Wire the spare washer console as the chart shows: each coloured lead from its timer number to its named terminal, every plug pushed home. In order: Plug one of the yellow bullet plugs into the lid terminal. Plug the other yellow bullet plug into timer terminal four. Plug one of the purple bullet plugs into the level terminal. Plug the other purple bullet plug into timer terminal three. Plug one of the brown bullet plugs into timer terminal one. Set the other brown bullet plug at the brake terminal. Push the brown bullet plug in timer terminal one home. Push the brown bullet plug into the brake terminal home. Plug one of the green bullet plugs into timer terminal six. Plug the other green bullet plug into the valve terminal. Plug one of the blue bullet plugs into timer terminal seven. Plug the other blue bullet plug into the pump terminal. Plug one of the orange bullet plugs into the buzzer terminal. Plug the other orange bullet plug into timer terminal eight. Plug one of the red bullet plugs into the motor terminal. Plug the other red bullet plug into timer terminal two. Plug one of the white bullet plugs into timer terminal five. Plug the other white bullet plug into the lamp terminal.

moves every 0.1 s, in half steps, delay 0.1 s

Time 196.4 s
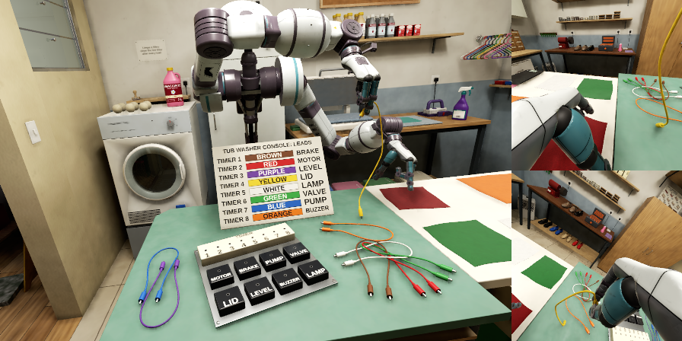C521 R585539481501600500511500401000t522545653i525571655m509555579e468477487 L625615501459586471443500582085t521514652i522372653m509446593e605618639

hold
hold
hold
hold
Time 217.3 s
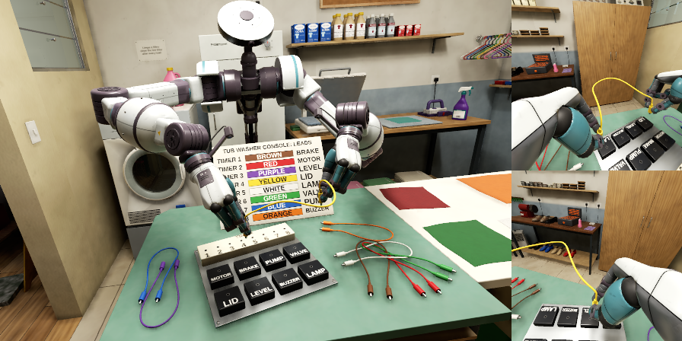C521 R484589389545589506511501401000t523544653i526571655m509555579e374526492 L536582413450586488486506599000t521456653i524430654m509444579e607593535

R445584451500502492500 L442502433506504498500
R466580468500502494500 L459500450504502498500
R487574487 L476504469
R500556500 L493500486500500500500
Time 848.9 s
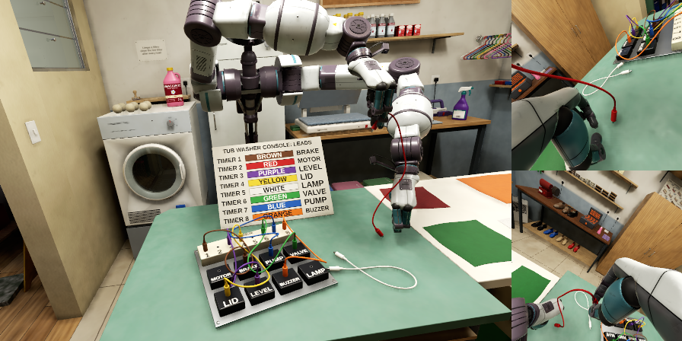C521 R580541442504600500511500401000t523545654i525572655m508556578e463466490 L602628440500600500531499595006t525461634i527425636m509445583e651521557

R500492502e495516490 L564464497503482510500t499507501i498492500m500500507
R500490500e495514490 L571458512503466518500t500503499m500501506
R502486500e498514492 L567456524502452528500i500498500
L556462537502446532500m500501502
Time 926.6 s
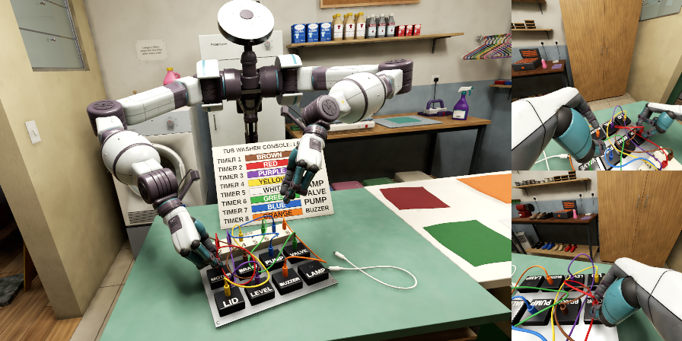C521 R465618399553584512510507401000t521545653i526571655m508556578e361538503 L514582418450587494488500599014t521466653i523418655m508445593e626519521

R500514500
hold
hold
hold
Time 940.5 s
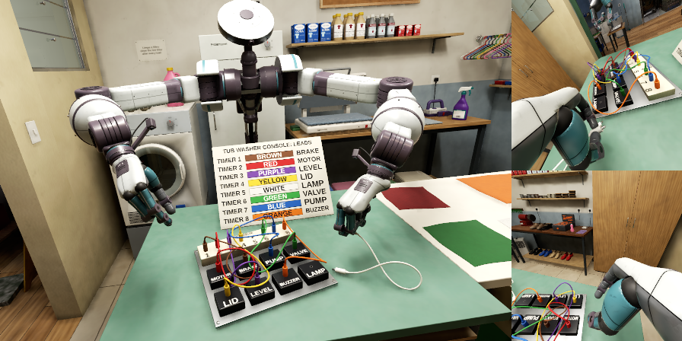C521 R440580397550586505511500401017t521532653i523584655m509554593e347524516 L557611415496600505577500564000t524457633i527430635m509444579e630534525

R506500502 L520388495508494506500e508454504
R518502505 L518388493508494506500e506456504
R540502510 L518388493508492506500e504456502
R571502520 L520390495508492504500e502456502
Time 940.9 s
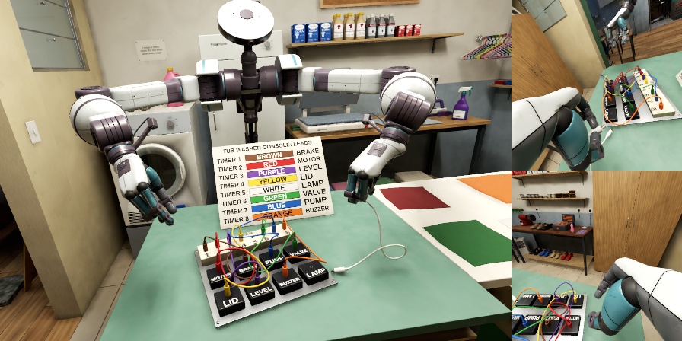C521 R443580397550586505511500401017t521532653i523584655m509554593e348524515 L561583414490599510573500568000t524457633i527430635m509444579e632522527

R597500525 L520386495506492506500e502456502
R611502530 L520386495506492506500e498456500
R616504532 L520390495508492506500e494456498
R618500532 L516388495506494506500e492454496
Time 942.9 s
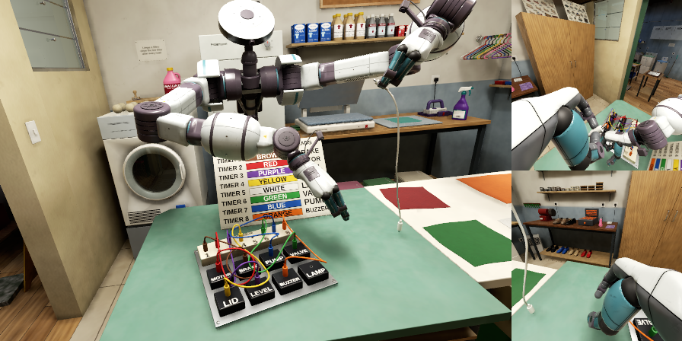C521 R554605428550587506511501401017t521532653i523584655m509554593e412541479 L577523436449583523540500592000t524457633i527430635m509444579e648506552

R498536504 L498514504500500500500
R500514502
hold
hold
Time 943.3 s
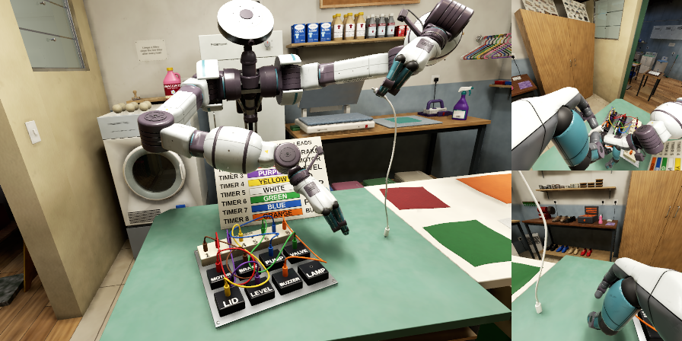C521 R554614428550586506511500401017t521532653i523584655m509554593e413547480 L576526436449583523540500592000t524457633i527430635m509444579e648507552

hold
R498500500
hold
R498498502
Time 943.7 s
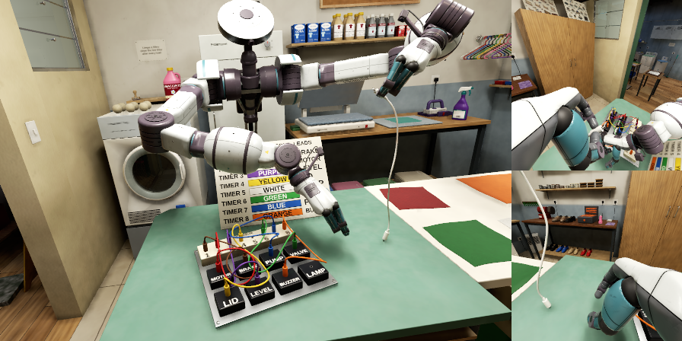C521 R554615428550586506511500401017t521532653i523584655m509554593e413548480 L577526436449583523540500592000t524457633i527430635m509444579e648507552

L500498500
hold
hold
hold
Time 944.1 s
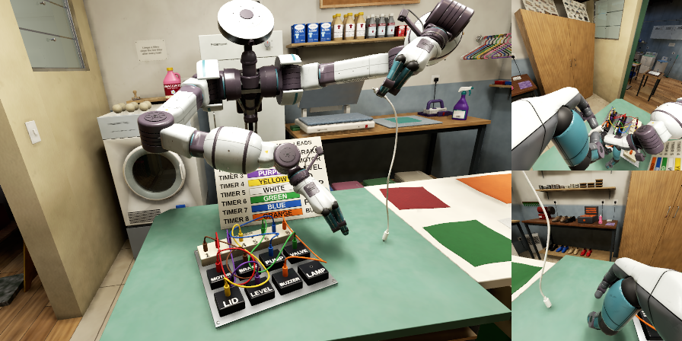C521 R554614428550586506511500401017t521532653i523584655m509554593e413547480 L577526436449583523540500592000t524457633i527430635m509444579e648507552

hold
hold
hold
hold
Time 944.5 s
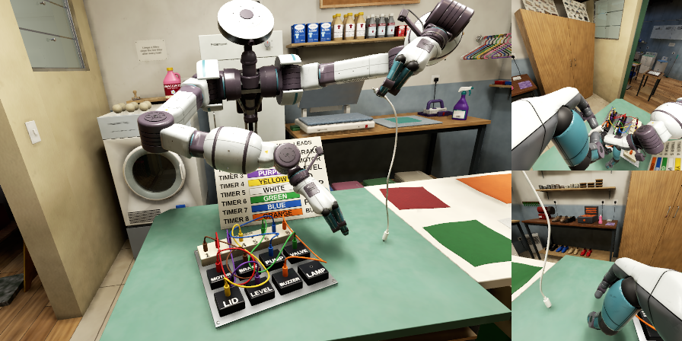C521 R554614428550586506511500401017t521532653i523584655m509554593e413547480 L577526436449583523540500592000t524457633i527430635m509444579e648507552

hold
R502500500
R512502497502494502500
R528506494504484504500 Lt502493497i501507496
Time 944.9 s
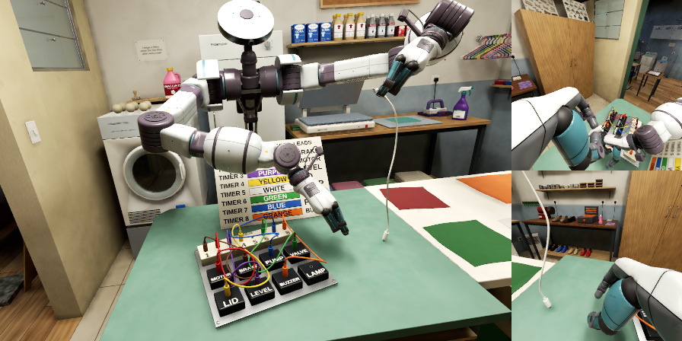C521 R554614428550586506511500401017t521532653i523584655m509554593e413547480 L577526436449583523540500592000t524457633i527430635m509444579e648507552

R557512491506468508500e561462481
R579520490507456510500e593454477
R589518489507454510500 L502502500
R589520491507456512500
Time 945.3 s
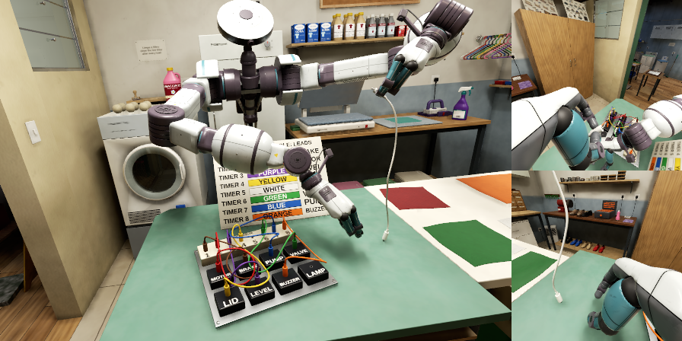C521 R564617427542588519532505405017t521532653i523584655m509554593e426541477 L576526436449583523540500592000t524457633i527430635m509444579e648507552

R584520501503464510500
R574522510502474506500e592524511
R555522515502484502500e565520512
R535518516500494500500e540512508
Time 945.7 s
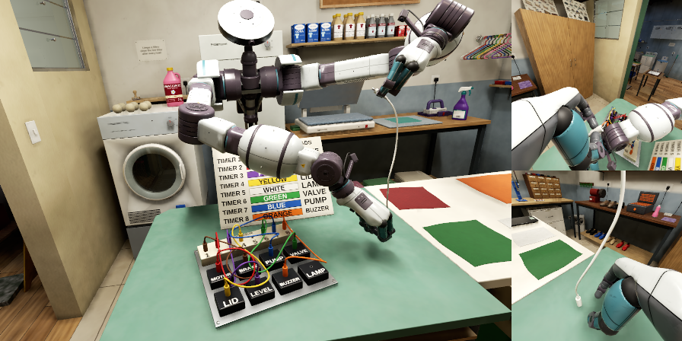C521 R582622427528590533556512418017t521532653i523584655m509554593e449543477 L577526436449583523540500592000t524457633i527430635m509444579e648507552

R521514513e520508505
R512508509
R506506504
hold
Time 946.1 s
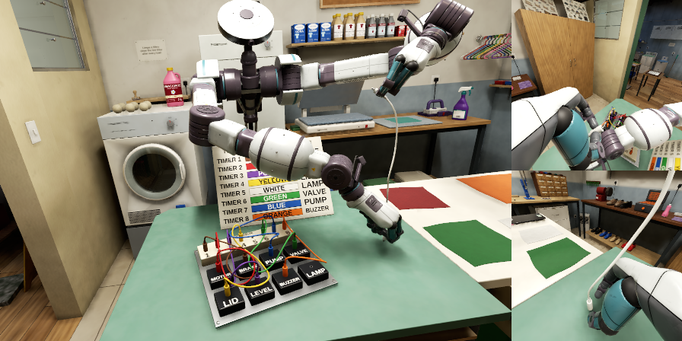C521 R587625430527590534558513420017t521532653i523584655m509554593e455545478 L576526436449583523540500592000t524457633i527430635m509444579e648507552

hold
hold
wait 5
R506502502500500496500
R510504505500500492500
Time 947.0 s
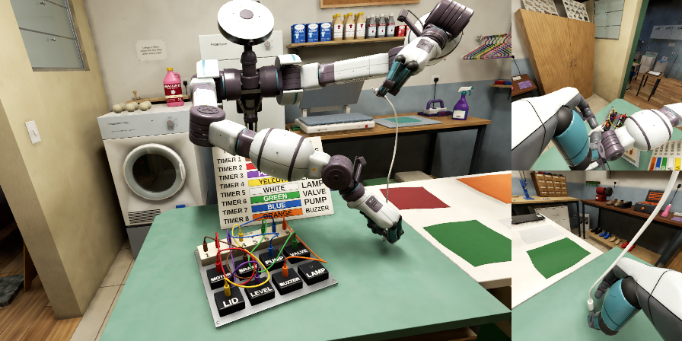C521 R588625430527590534558512419017t521532653i523584655m509554593e455545478 L576526436449583523540500592000t524457633i527430635m509444579e648507552

R512508507499500488500
R510504505499500488500
R506502504
hold
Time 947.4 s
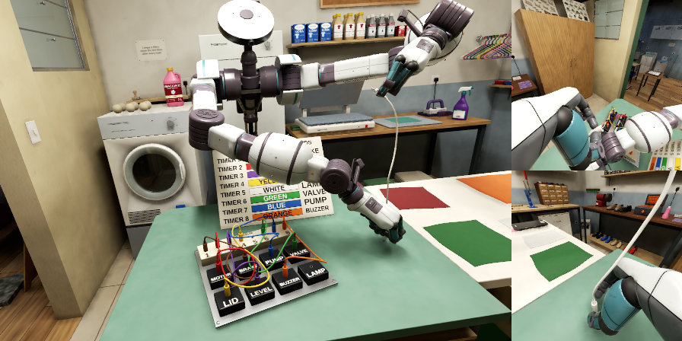C521 R590626431534588533559508420017t521532653i523584655m509554593e454548479 L576526436449583523540500592000t524457633i527430635m509444579e648507552

hold
R500502500
hold
hold
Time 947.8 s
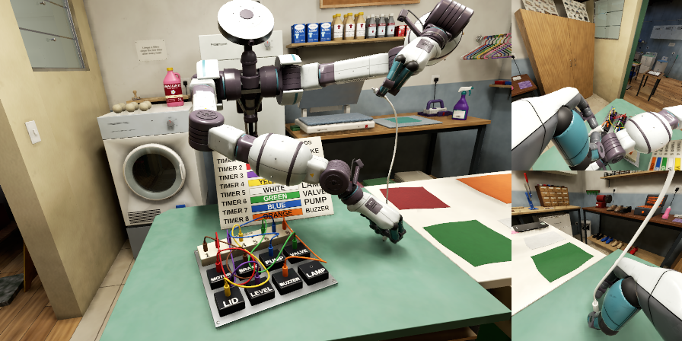C521 R591627432534588533559507419017t521532653i523584655m509554593e454549479 L577526436449583523540500592000t524457633i527430635m509444579e648507552

R500498500502500502500t500503500i500497500
R500498502t500504500i500495500
R500500502502500502500t500504500 Lt502494498
Rt500504500i500495500
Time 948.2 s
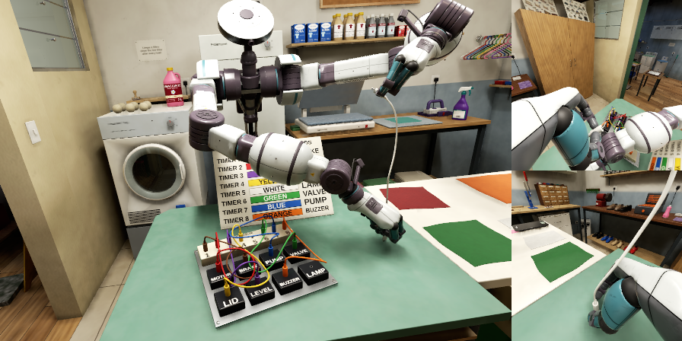C521 R591626432534588534559509420013t521534653i523581655m509554593e454549479 L576526436449583523540500592000t524457633i527430635m509444579e648507552

Ri500495500
Rt500503500i501495500
Rt500503500i501495500
Rt500504500i501495500
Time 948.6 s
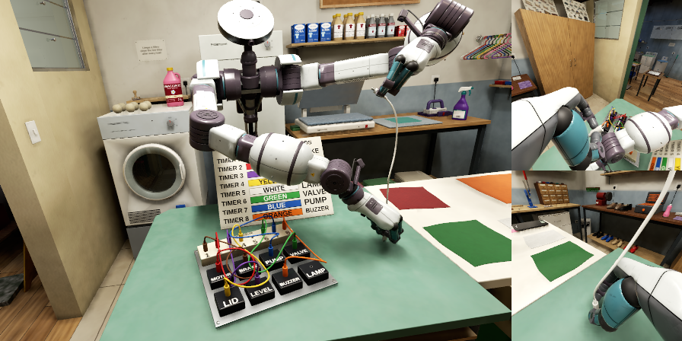C521 R591627432533588535559509420006t521538653i524575655m509554593e455549479 L576526436449583523540500592000t525457633i527430635m509444579e648507552

Rt500504500i500495500
Rt500504500i500495500
Rt500502499i500497499
Rt501510497i502490496m500500497
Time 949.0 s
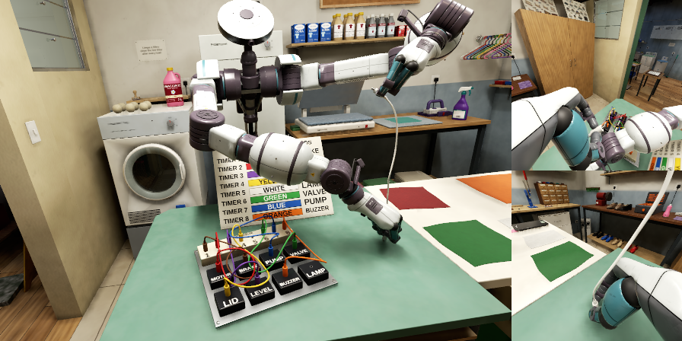C521 R591627432533588534559509420001t521541653i524571656m509554593e455549479 L576526436449583523540500592000t525457633i527430635m509444579e648507552

Rt502517494i503483493m500499496
Rt502520494i503481493m500499496
Rm500500496
Ri503482493m500500496
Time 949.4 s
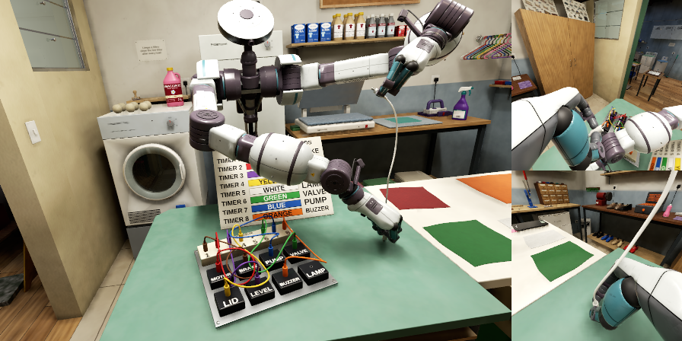C521 R591627432533588534559509420000t521543653i524570655m509554588e455549479 L576526436449583523540500592000t525457633i527430635m509444579e648507552

Rm500500496
Rm500500496
hold
Rm500500496
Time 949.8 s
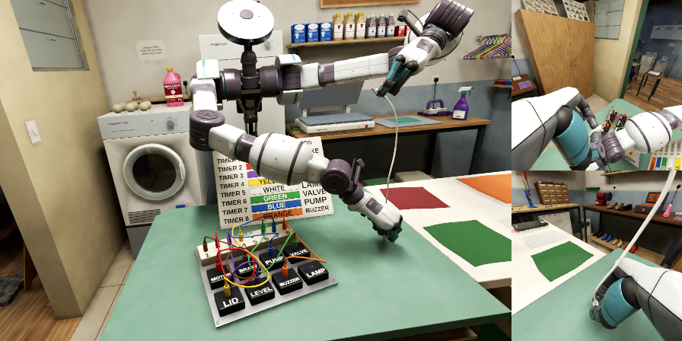C521 R591627432533588534559509420000t521543653i524569655m509554584e455549479 L576526436449583523540500592000t525457633i527430635m509444579e648507552

hold
Rm500501497
R500498500 L500502500
R500496500 L506512506498500496500
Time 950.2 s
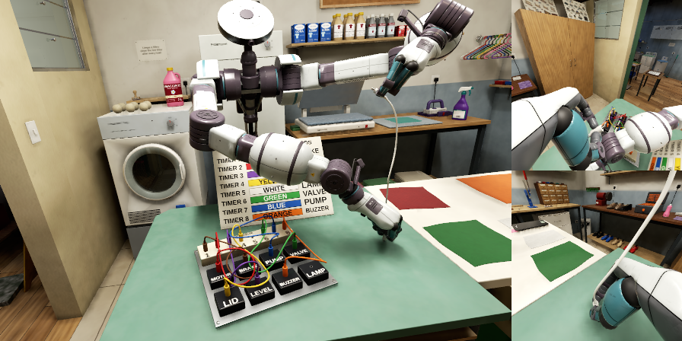C521 R591627432533588534559509420000t521543653i524569655m509555580e455549479 L576526436449583523540500592000t525457634i527430635m509444579e648507552

R498492500t503518494m500501499 L511526517496498492500
R494484500 L522548535493496486500
R490476499 L531570550489496477500
R484462499500502500500 L537586558489496473500e530514572
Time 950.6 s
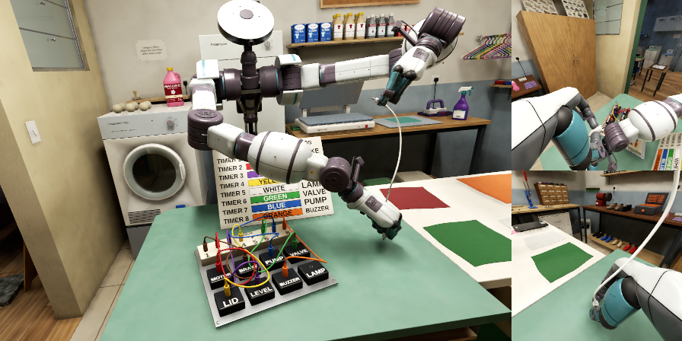C521 R590624432533588534559509420000t521543653i524569655m509556579e453548479 L580535441456588519539500592000t525457634i527430635m509444579e651509557

R480448499e473460489 L537594560490496471500e528514576
R476432499500504502500 L533600556488496469500e524518571
R474422503498508504500 L531606548488496471500e519522561
R474410507496516504500 L528614538491496473500e514526547
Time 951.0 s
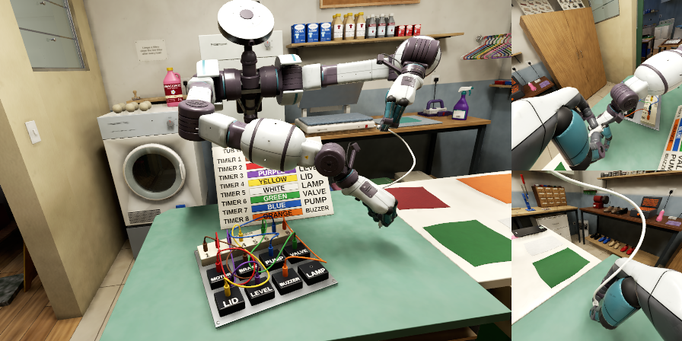C521 R585612432534588533556509418000t521543653i524569655m509556579e447539476 L589556453475596509536500593000t525457634i527430635m509444579e657513574

R475402509496522506500 L525618527491496475500e508522532
R481398513493528510500 L515620511493496480500
R485398517493536514500 L508622496495498484500
R491396522491542516500e518402505 L501622480495498486500
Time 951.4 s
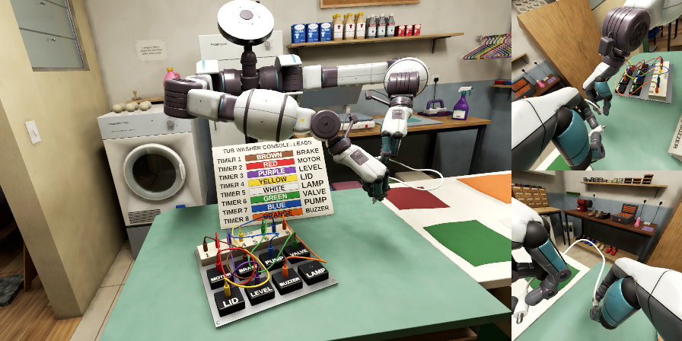C521 R580591434535591522539507408000t521543653i524569655m509556579e440521474 L594582457491600503533500594000t525457634i527430635m509444579e660518581

R497396522491546518500e537396512 L498622466497498490500
R505396522493548520500e561400517 L494620458496500492500
R509398523495550522500e577404524 L494618454496500494500
R515404521497548522500e591416529 L495610448496498496500
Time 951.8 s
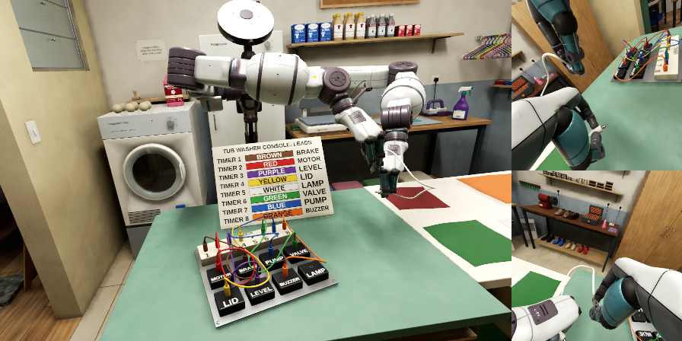C521 R579569437529596506505505400000t521543653i524569655m509556579e446500476 L593608450498600501533499594000t525457634i527430635m509444579e657523572

R521404517497546522500e596440531 L495596446498498496500
R525414513499544520500t504519494e597482525 L494576454
R526426509501538518500e593508521 L496552464
R520452507501528514500e577508518 L497532476
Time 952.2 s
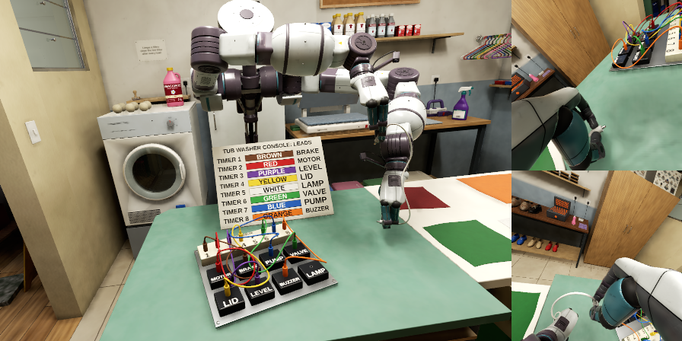C521 R583549440517599496471501404000t521543653i524569655m509556579e464488482 L592627440500600501532499595000t525457634i527430635m509444579e652530558

R516468505501518510500 L499512486
R510482503 L500504494498500500500
R504492502500502504500
hold
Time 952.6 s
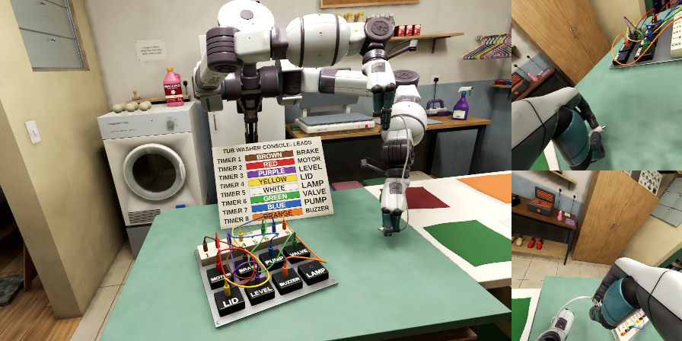C521 R585543441511599496460500408000t521543653i524569655m509556579e475489485 L592630437500600500532500595000t525457634i527430635m509444579e650532555

hold
hold
hold
R500500500
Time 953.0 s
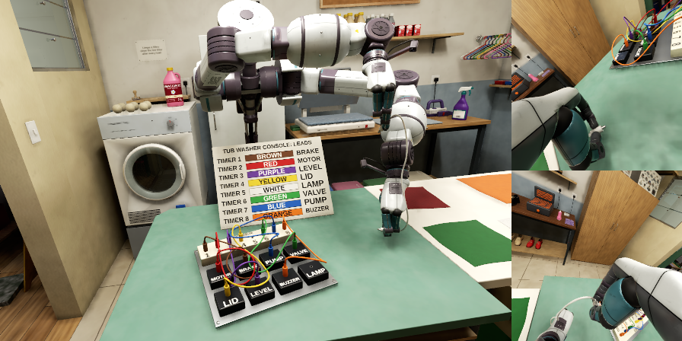C521 R585543441510599496460500408000t521543653i524569655m509556579e476489485 L592630437500600500532500595000t525457634i527430635m509444579e650532555

R500500500 L502500500
hold
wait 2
Lt501494498
R500500500 Lt500497499i500503499
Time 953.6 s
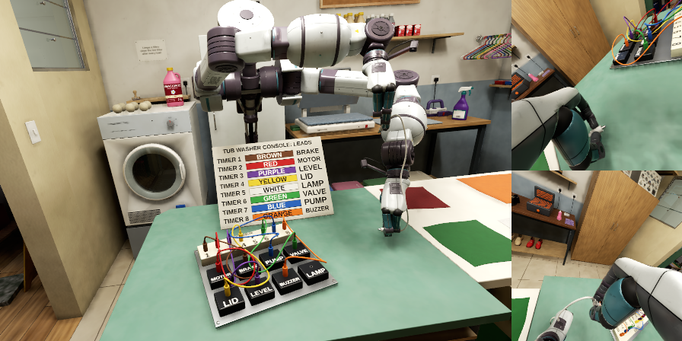C521 R585543441510599496460500408000t521543653i524569655m509556579e476489485 L592630437500600500532500595000t525457634i527430635m509444579e650532555

Lt500501500i500499500
hold
hold
Lt500502500i500498500m500500501
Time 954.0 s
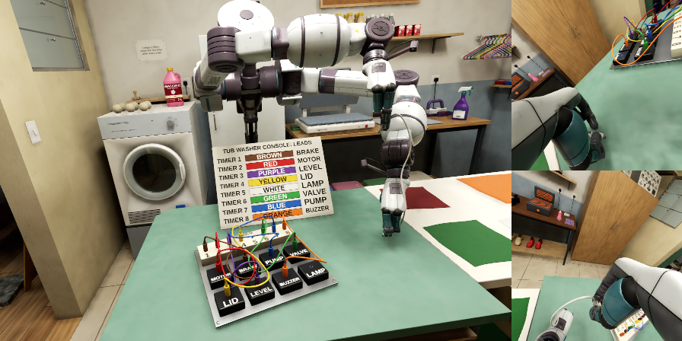C521 R585543441510599496460500408000t521543653i524569655m509556579e476489485 L592630437500600500532500595001t525458634i527430635m509444579e650532555

Lt500505500i499493500m500501506
Lt500508500i499490500m500500507
Lt499510501i498489500m500500507
Lt499507500i499492500m500500507
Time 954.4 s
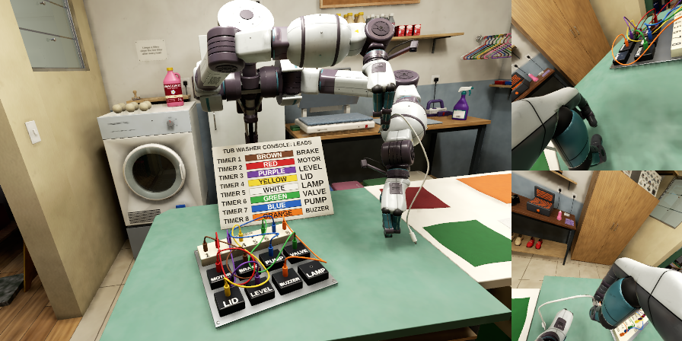C521 R585543441510599496460500408000t521543653i524569655m509556579e476489485 L592630437500600500532500595011t525464634i526421635m508444585e650532555

Lt499503499m500501506
Lt500500499m500501505
hold
hold
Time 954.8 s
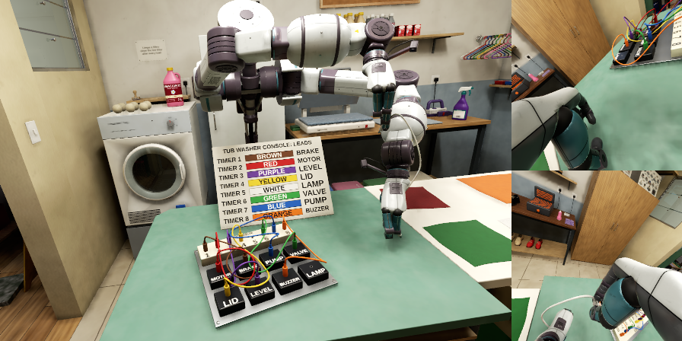C521 R585543441510599496460500408000t521543653i524569655m509556579e476489485 L592630437500600500532500595018t524468633i525415635m508446592e650532555

hold
R500496500 L496500500
R500492500 L492498502
R500490500 L482496507
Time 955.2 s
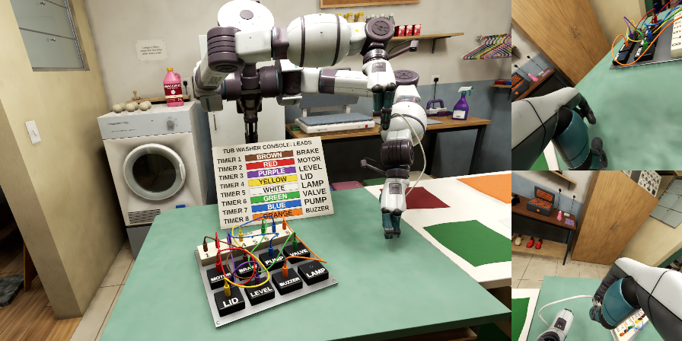C521 R585542441510599496460500408000t521543653i524569655m509556579e476489485 L592630437500600500532500595017t524468633i525415635m508446593e650532555

R500488500 L471494510
R500488500 L451492517
R500488500 L426486526e496498494
R500488500 L413480545500494502500e500498500
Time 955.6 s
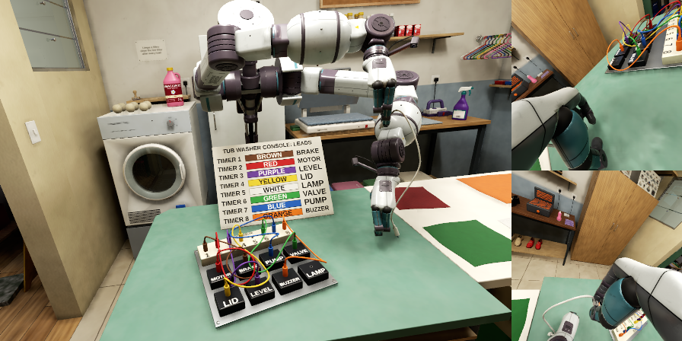C521 R585540441510599496460500408000t521543653i524569655m509556579e476488486 L583628440500600500532500595017t524468633i525415635m508446593e650533555

R500486500 L414470565502486506500
L447470589503476514500
R502494502 L492464604503468520500
L538466610503462524500
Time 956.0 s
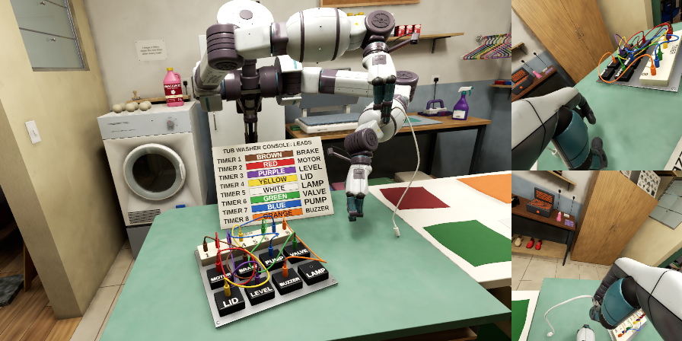C521 R585538440510599496460500408000t521543653i524569655m509556579e476487486 L569622456493600501519501598018t524468633i525415635m508446593e652533559

L566472608503458524500
Rt505519493 L589478589501456526500
L605480564498452528500
L615484524496454528500
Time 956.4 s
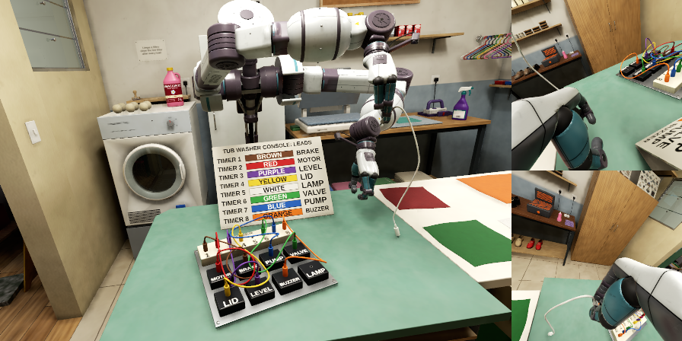C521 R585538441510599496460500408000t522543653i524569655m509556579e476487486 L583615477475597495486501599018t524468633i525415635m508446593e661530589

L619492484495458524500
L615500450493464520500
L604504429493468516500
L592506423493474514500e500502472
